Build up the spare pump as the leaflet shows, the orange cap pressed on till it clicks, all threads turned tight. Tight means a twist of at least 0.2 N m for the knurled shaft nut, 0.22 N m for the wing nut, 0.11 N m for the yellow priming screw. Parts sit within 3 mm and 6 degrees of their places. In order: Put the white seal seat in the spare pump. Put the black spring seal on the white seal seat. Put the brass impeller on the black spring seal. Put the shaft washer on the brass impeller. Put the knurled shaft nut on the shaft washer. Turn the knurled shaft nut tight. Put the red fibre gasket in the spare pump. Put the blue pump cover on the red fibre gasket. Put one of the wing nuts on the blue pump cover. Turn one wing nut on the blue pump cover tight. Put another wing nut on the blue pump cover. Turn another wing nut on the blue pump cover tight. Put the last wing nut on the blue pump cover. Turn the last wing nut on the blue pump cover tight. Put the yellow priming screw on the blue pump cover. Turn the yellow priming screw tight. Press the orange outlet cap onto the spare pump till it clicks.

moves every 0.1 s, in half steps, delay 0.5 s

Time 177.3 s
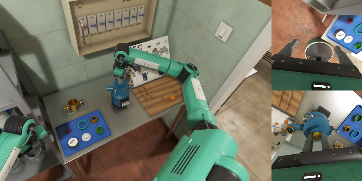C550 R498694425500600500459500409023e589660415 L414700322500600500562500578110e405654230

R500498498500622500500
R500498498500622502500
R500498498500622502500
R500498498500614500500
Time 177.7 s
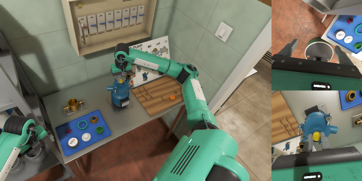C550 R498694425500600500403500475023e589661415 L414700322500600500562500578110e405655230

R500498498500576500500
R500498498500528502510
R500498498500464502508
R502498498500414500500
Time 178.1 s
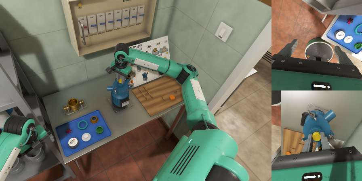C550 R498694425500600500420500560023e588662415 L414700322500600500562500578110e405655230

R502496498500392500500e498488502
R502496496500388500500
R502498498502388500500
R502498498502386500500
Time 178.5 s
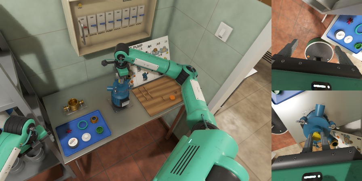C550 R498694425500600500464500593024e588663415 L414700322500600500562500578110e405655230

R500498498500386500500
R500498498500388500500
R502498498500388500500
R502498496502386502500
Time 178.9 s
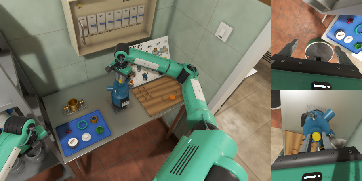C550 R498694425500600500412500548031e589661415 L414700322500600500562500578110e405655230

R502498496502388502500
R502498498500388500500
R500496498500388500500
R500496498500386500500e496492500
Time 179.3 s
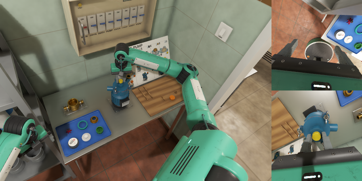C550 R498694425500600500405500468031e589661416 L414700322500600500562500578110e405655230

R500498498502386500500
R502498498502386500500
R502498496500388500500
R500496498500388500500
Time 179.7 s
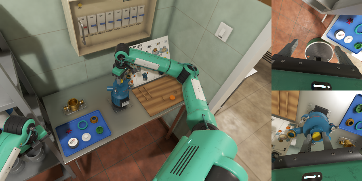C550 R498694425500600500460500408031e589660415 L414700322500600500562500578110e405655230

R500498498500388500500
R500498498500388500500
R502498498500386500500
R502498498500386500500
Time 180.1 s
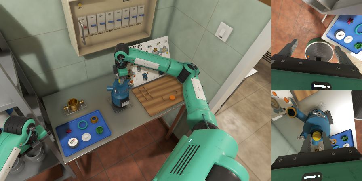C550 R498695425500600500541500409031e589659416 L414700322500600500562500578110e405654230

R502498498502386500500
R500498498502396500500e496494500
R502498496500434500500
R502498496500474500500
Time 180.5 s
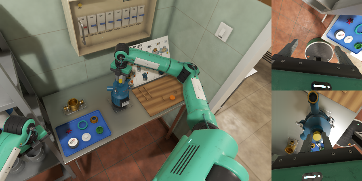C550 R498694425500600500595500467031e589659416 L414700322500600500562500578110e405654230

hold
R500496498
hold
hold
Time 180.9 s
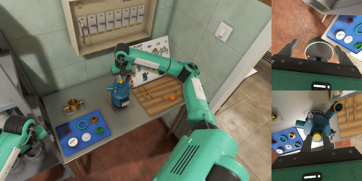C550 R498694425500600500589500546031e589658416 L414700322500600500562500578110e405654230

R502498498500502500469
hold
R500498498500500500500
hold
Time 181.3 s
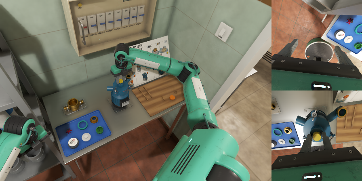C550 R498694425500600500583500556031e590658416 L414700322500600500562500578110e405654230

R500498496500526500500
R500498498500574500500
R500498498500610500500
R500498496500622500500
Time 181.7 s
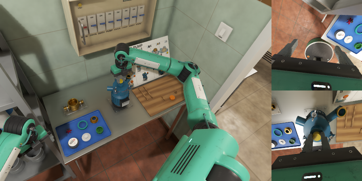C550 R498694425500600500583500555023e590658416 L414700322500600500562500578110e405654230

R500498496500622500500
R500498496500622500500e496502500
R500498496500622500500
R500498496500622502500
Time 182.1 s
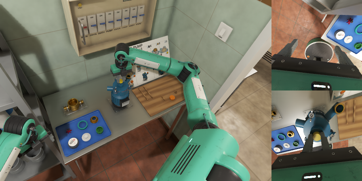C550 R498694425500600500594500535022e589658416 L414700322500600500562500578110e405654230

R500498496500624502500
R500498498498622502500
R500498498500622500500
R500498498500622500500e494500501
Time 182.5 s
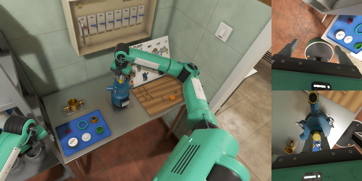C550 R498694425500600500586500448022e589659416 L414700322500600500562500578110e405654230

R500498498500622500500
R500498498500624502500
R500498498500624502500
R500498498500622500500
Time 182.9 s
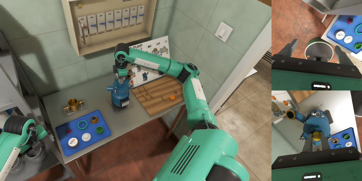C550 R498694425500600500514500401022e589660415 L414700322500600500562500578110e405654230

R500498498500622500500
R500498498500622502500
R500498498500622502500e496500500
R500498498500622500500
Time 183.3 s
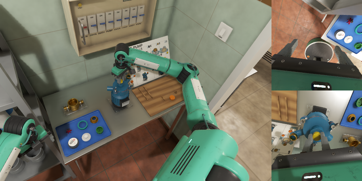C550 R498694425500600500431500428022e589660415 L414700322500600500562500578110e405655230

R500498498500624500500
R500498498500624502500
R500498498500598502500
R500498498500552500500
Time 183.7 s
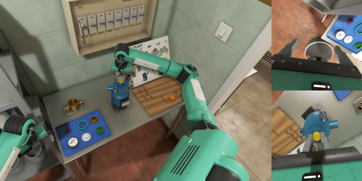C550 R498695425500600500400500509022e589661415 L414700322500600500562500578110e405655230

R500498498500492500510
R500498498500430500508
R502498498500392500500
R502498496500380500500
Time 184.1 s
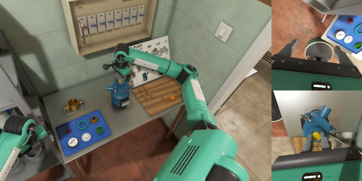C550 R498695425500600500445500584022e588662415 L414700322500600500562500578110e405655230

R502498496502378502500
R500498498502376502500
R502498498502376500500
R502496498500378500500e496492500
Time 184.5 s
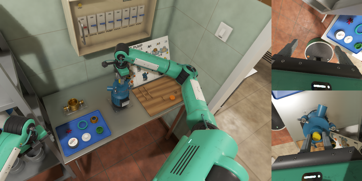C550 R498695425500600500445500584030e588662415 L414700322500600500562500578110e405655230

R502496498500378500500
R500498498502378500500
R500500498502378500500
R500496498500378500500
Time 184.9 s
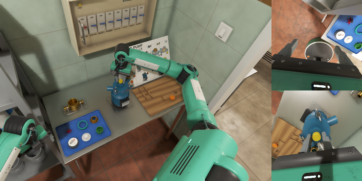C550 R498695425500600500400500510030e589662415 L414700322500600500562500578110e405655230

R502496498500378500500
R502498498500378500500
R502498498500378500500
R500498496500378500500
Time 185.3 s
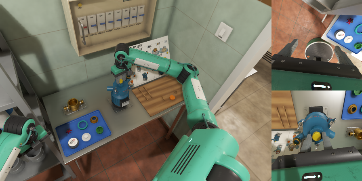C550 R498695425500600500430500428030e589660415 L414700322500600500562500578110e405654230

R500498496500378500500
R502498498500376502500e498490502
R502498498500378502500
R502496498502378500500
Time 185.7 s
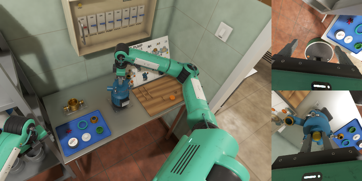C550 R498695425500600500512500401030e589660415 L414700322500600500562500578110e405654230

R500496496502378500500
R500498498500378500500
R502498498500402500500
R502498498500446500500
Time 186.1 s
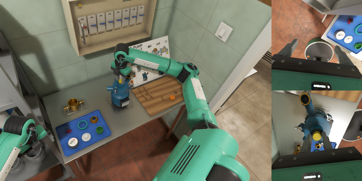C550 R498695425500600500585500448030e589658416 L414700322500600500562500578110e405655230

R502498498500508500470
R500498498500570500500
R500498496500608500500
R500498496500620500500
